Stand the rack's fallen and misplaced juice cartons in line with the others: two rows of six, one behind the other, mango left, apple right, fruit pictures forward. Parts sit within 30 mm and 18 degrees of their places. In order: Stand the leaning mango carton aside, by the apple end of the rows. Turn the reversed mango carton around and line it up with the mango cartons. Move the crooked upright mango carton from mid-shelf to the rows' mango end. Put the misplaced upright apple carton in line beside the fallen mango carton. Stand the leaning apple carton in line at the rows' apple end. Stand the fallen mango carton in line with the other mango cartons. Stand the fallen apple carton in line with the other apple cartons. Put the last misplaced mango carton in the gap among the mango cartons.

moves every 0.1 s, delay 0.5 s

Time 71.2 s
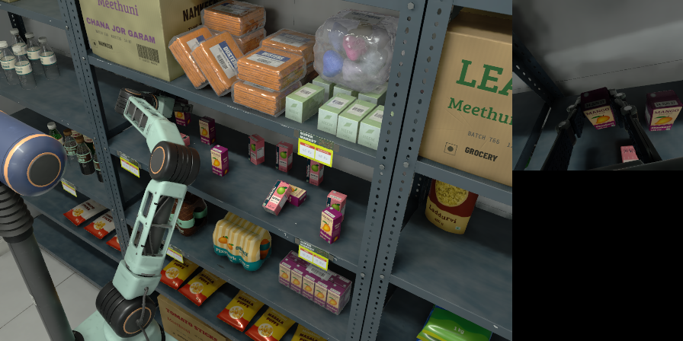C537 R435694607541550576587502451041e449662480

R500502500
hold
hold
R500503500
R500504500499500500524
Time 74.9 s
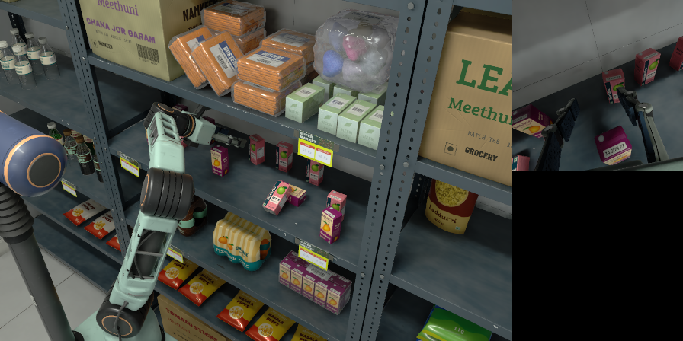C537 R479695558561556556568499427071e455649433

R524512513500502500500
R521510515500502500487
R516507514
R511504510
R506502504
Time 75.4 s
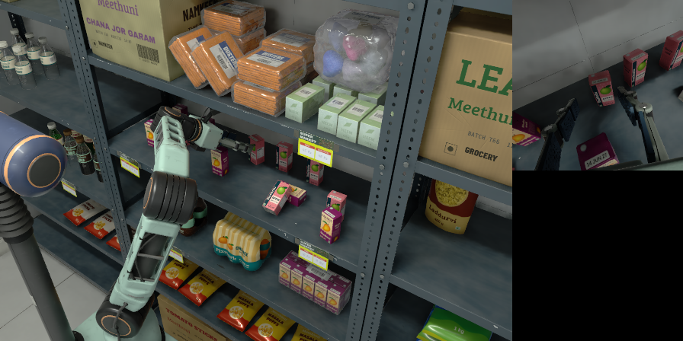C537 R486698555563556553565499424071e457649432

hold
hold
R500500500500500500482
hold
hold
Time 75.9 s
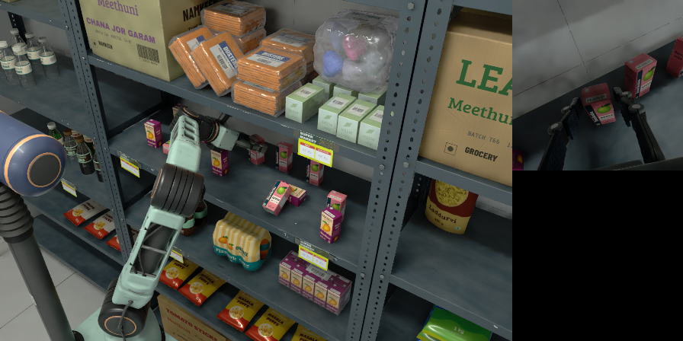C537 R497703562565557551562499422058e459651439

hold
R499499500
R499497499
R499494497501499499500
R500491494
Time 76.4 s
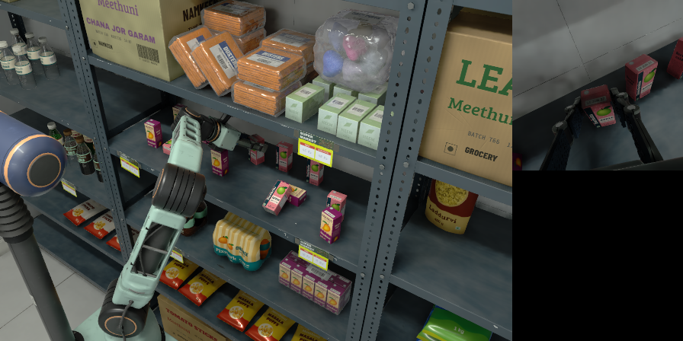C537 R497703562565556551562499422042e460651439

R500489493501499499500
R499492496
hold
hold
hold
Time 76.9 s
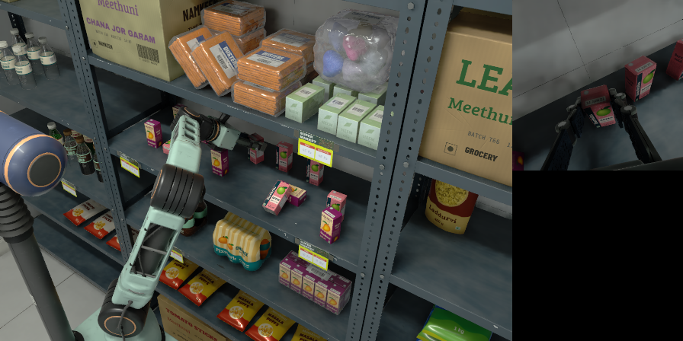C537 R497701561565556552563499422041e459651438

R500491490501499498500
R500484480502496497500
R501485469502494498500
R503490463502493499500
R505495457500491500500
